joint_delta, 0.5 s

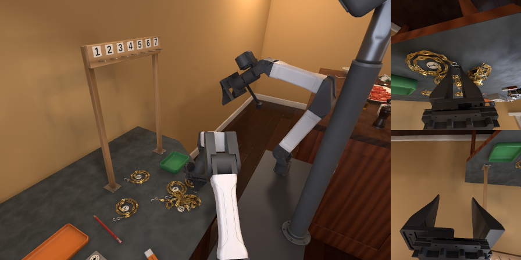R joints -9 -20 103 49 93 -2, 372 -360 1105, 73 -16 -66, 17 98 -6, 75. L joints 54 55 64 67 115 104, 358 -59 798, 28 32 -90, -74 67 0, 17. Camera 30 572 1497, 42 -76 -50, -86 -50 4

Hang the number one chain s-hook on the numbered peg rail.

L499509491501495500506
